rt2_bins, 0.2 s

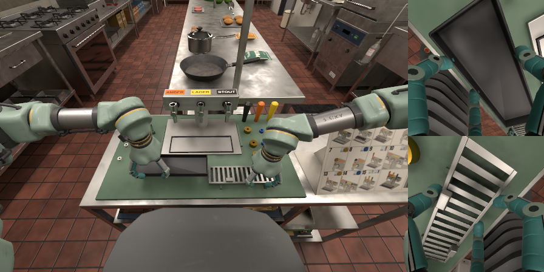R 386 -195 840, 0 0 -100, -100 -1 0, 68, tips 0 -59 146, 27 20 145, -26 20 145. L 396 171 888, 0 0 -100, 100 1 0, 84, tips 0 66 145, 34 -23 146, -35 -24 146. Base. Head 0 48. Camera 104 1 1383, 67 0 -74, 0 -100 0

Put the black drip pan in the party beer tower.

0 128 128 128 128 128 128 160 128 128 128 129 128 128 127 127 128 150 103 127 128 128 128 130 128 128 128 129 128 128 127 128 128 128 128 128 128 128
